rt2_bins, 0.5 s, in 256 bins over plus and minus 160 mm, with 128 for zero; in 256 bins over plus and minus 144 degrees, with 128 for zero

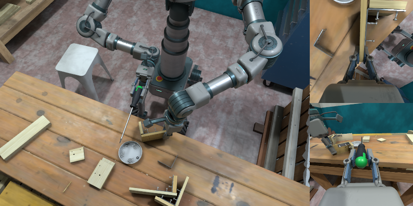R 515 -25 825, 100 7 1, 7 -100 -2, 30. L 625 133 777, 9 -14 -99, -85 -53 0, 8. Base. Camera 962 191 1574, -49 -16 -86, -33 94 2

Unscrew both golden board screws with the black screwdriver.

0 201 133 113 128 127 119 255 128 128 128 128 128 128 255 128 128 128
